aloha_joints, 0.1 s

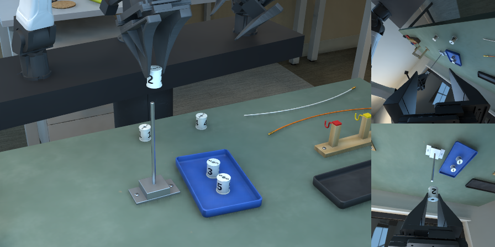R joints 12 19 74 57 96 8, 490 -219 238, 50 0 -87, -3 100 -2, 24. L joints 22 -28 149 3 49 23, 266 83 197, 34 -84 -43, 51 54 -67, 75. Camera 1138 -552 555, -74 45 -50, 51 86 1
[0.385, -0.489, 2.600, 0.061, 0.862, 0.409, 1.00, 0.213, 0.340, 1.298, 0.992, 1.677, 0.145, 0.32]

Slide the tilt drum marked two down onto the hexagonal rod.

[0.385, -0.489, 2.600, 0.061, 0.862, 0.409, 1.00, 0.200, 0.326, 1.327, 0.958, 1.696, 0.205, 0.18]
